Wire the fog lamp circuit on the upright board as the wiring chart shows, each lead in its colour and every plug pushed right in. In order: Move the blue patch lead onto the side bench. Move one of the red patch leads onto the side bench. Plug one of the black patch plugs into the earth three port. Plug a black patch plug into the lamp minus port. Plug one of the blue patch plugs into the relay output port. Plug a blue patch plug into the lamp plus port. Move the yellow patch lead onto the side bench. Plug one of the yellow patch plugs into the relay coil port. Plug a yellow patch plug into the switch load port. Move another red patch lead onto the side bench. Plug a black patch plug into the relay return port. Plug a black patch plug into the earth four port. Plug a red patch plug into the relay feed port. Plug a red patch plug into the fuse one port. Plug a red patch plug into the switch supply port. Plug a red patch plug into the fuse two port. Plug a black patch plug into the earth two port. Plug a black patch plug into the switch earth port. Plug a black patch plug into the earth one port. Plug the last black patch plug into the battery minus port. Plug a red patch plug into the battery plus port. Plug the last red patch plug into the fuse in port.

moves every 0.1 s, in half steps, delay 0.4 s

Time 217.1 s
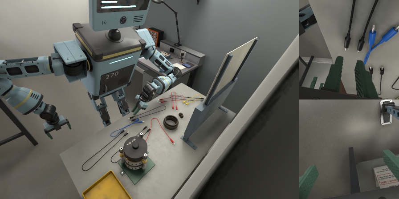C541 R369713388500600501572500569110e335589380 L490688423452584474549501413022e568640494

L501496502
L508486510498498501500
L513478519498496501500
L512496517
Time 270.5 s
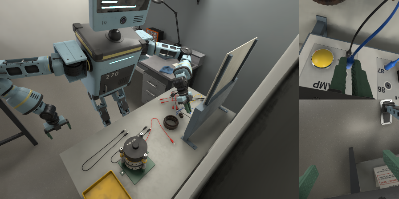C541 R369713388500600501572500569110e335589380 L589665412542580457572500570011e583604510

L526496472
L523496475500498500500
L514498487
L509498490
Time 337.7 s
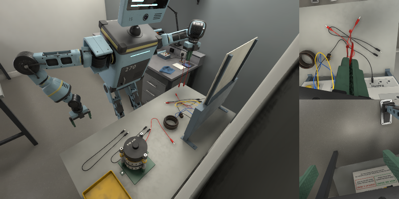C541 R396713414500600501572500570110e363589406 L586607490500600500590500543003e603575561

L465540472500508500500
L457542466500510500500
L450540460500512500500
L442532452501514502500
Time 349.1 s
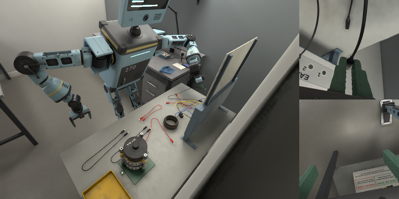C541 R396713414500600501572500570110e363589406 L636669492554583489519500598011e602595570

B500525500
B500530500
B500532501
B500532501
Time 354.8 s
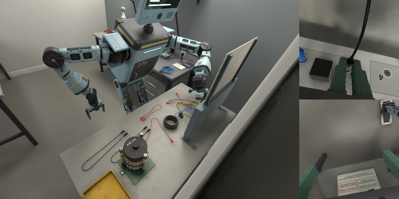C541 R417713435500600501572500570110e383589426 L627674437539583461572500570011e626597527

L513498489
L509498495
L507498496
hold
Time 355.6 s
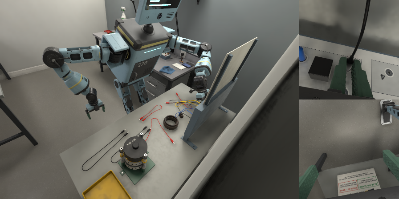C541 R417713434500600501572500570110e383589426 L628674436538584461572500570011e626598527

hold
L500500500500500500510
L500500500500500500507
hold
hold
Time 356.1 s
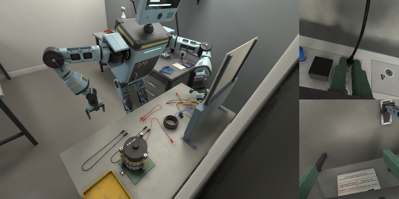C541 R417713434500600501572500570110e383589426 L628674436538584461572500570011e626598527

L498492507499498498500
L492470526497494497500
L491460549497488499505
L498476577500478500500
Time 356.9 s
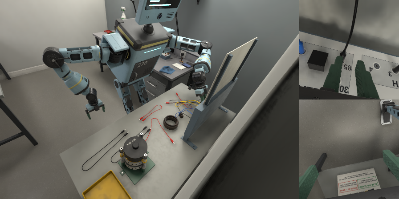C541 R417713434500600501572500570110e383589426 L627668444542583462567500574023e627596532

L543510570499466498500e503506541
L544512567501466497500e502506537
L543520564502466499500e501510534
L536540555500472500500e499518523
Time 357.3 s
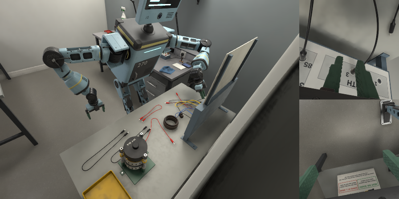C541 R417713434500600501572500570110e383589426 L631670464550583474546500589023e630596544

L527562542500480500500
L513576521500490500500
L504576505
L500566500e495530479
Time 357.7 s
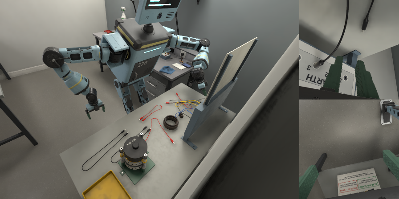C541 R417713434500600501572500570110e383589426 L640673478556582487523500597023e630597553

L499546498
L499520498500500500500
L498506501
hold
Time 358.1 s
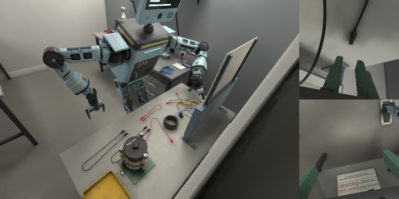C541 R417713434500600501572500570110e383589426 L643689482556582491516500599023e630605553

hold
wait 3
L502498499
hold
hold
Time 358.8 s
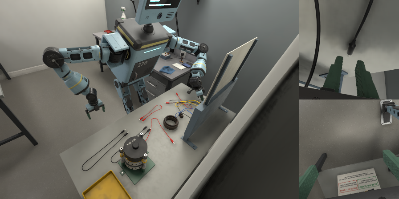C541 R417713434500600501572500570110e383589426 L643693482557582491516500599023e629607550

hold
L492510501501500502500
L485520501501500504500
L487526500
L496528499
L500524500
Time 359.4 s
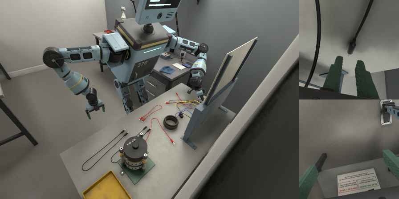C541 R417713434500600501572500570110e383589426 L643693482556582491516500599023e629607551

L500518500
L500510500
L500504500
L500504500500500500477
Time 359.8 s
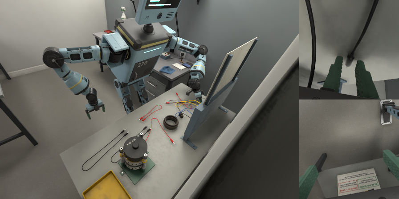C541 R417713434500600501572500570110e383589426 L641699482555583491516500599023e628610549

hold
hold
hold
hold
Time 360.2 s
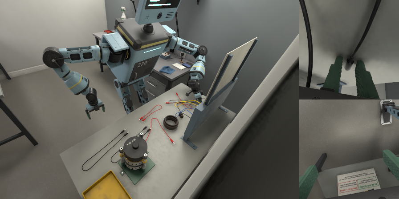C541 R417713434500600501572500570110e383589426 L641700482556583491516500599023e628612549

hold
L499468498e506476506
L499428498
L500402500
L498400501500502500500
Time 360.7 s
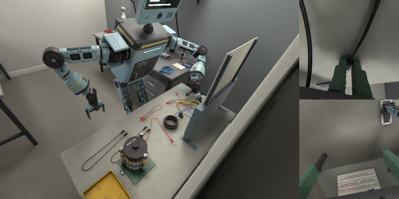C541 R417713434500600501572500570110e383589426 L641700482556583492516499599010e628612548

L494414489500510500500e504454518
L489434479500520500500e503462508
L483464470500528500500e501478502
L481488464500534500500
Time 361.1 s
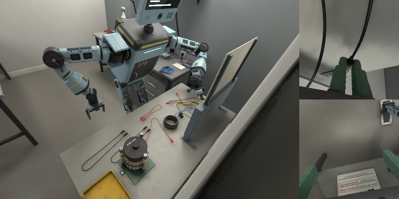C541 R417713434500600501572500570110e383589426 L641687482555583491516500599010e630605552

L480494460500536500500
L479498463500536500500
L479498463500538500500
L481500462498538501500
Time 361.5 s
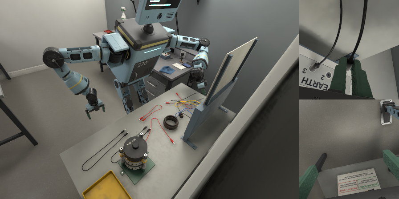C541 R417713434500600501572500570110e383589426 L639673478553583484529500596010e630597555

L486512458498534501500e501496485
L493522456500530500500
L513518458500518500500
L525508462498508501500
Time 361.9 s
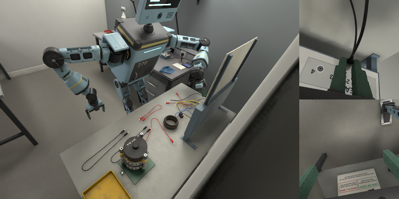C541 R417713434500600501572500570110e383589426 L634672469547583470554500584010e630597554

L518504479
L506502494
hold
L500500500
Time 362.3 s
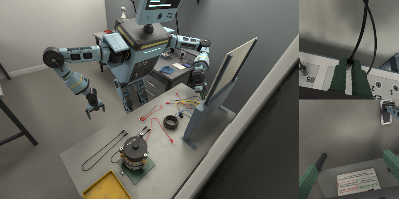C541 R417713434500600501572500570110e383589426 L633676460539583461571500571010e630597549

hold
hold
L511498488505500503500
L522494478508502506500
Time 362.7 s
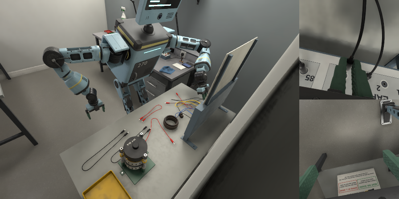C541 R417713434500600501572500570110e383589426 L636676457538583460572501570010e630597548

L520494478
L513498487501500502500
L508500491
L508500491
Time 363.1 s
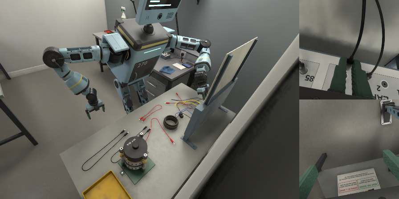C541 R417713434500600501572500570110e383589426 L637676456538584461572500570010e630597546

hold
hold
hold
L510500492
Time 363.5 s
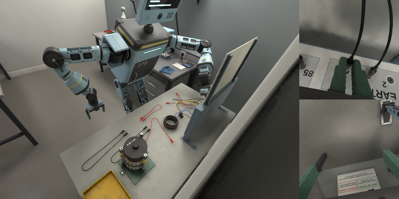C541 R417713434500600501572500570110e383589426 L640676453535586462572501569010e630596543

L516500486e497494484
L519500481
L521500480
L520500483
hold
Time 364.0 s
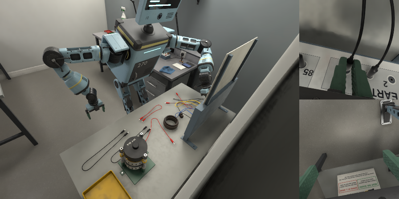C541 R417713434500600501572500570110e383589426 L640676452535586463572501569010e630596543

L509498495
L504498499
L502498499
L502498499
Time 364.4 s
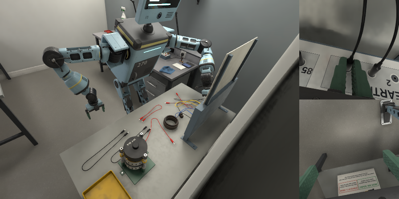C541 R417713435500600500572500570110e383589426 L642676451534587464572501569010e629595540

hold
hold
L502498499499500498510
L502498499499500498507
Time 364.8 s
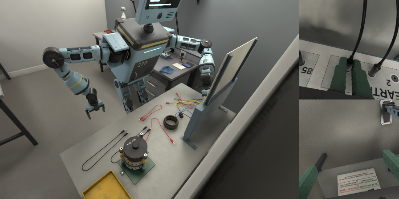C541 R417713434500600501572500570110e383589426 L642676451535586463572501569010e629596541

hold
hold
L495496504
L474472517500508500500
L450450532500518500505
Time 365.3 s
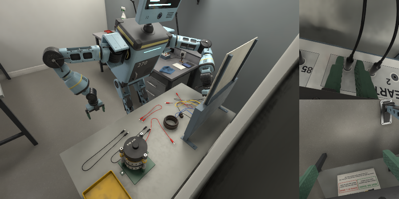C541 R417713434500600501572500570110e383589426 L642676450536586463572500569020e629596541

L424452538500532500500e505470558
L410468535500546500500e503476552
L410478526499552498500e501482546
L414480521497554499500e500482536
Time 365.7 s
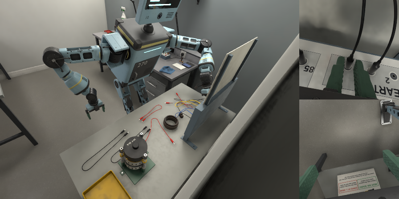C541 R417713434500600501572500570110e383589426 L640673452535586462574500568017e630594543

L417478517497554499500e498484532
L418484519500554500500e498490526
L419488517498554501500e498488518
L419508517498554501500e499492504
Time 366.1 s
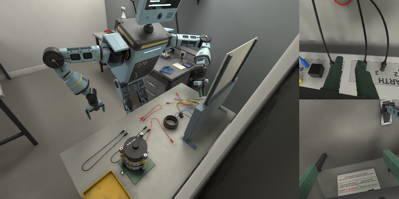C541 R417713434500600501572500570110e383589426 L622665459522585453591500542022e630589554

L418526515498552501500e501502491
L419548517498552501500e503510478
L420558519498554501500e502530474
L420558519498554501500e503536472
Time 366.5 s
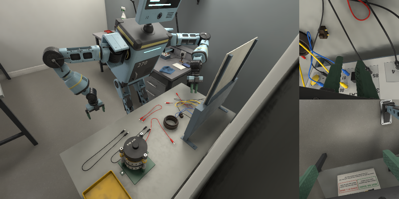C541 R417713434500600501572500570110e383589426 L605662463502584446600500503022e630587560

L421556516497552499500e500540464
L421560516498552501500e498544456
L425558515498550501500e495536449
L431560515498546501500e495542453
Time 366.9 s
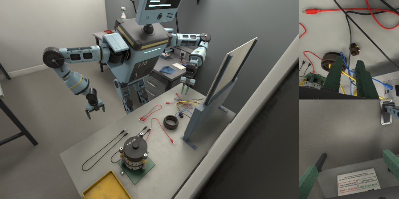C541 R417713434500600501572500570110e383589426 L587670467480584449593500463022e630589556

L451558510500532500500e492548465
L473552507500518500500e493536473
L489530504
L496512501500502500500
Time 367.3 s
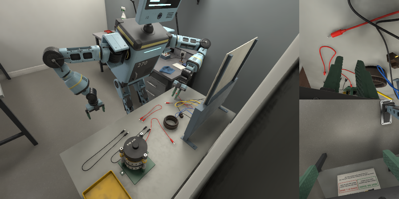C541 R417713434500600501572500570110e383589426 L570683471461583460572500430022e630598547

hold
hold
L503508501499502498512
L505518503499504498500e497518505
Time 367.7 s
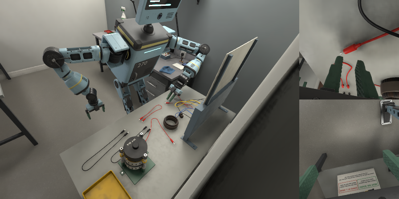C541 R417713434500600501572500570110e383589426 L562693472454583467559500419022e629605541

L503526503e497530510
L503528501e496528506
L500524500e496520499
L499518498e497512497
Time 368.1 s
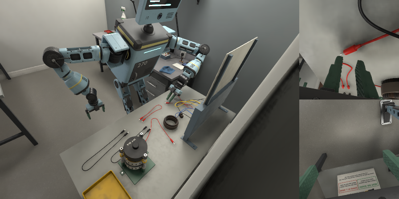C541 R417713434500600501572500570110e383589426 L562694472455583467559500419029e628606540

L500512500e497508499
hold
hold
L500504500500500500466
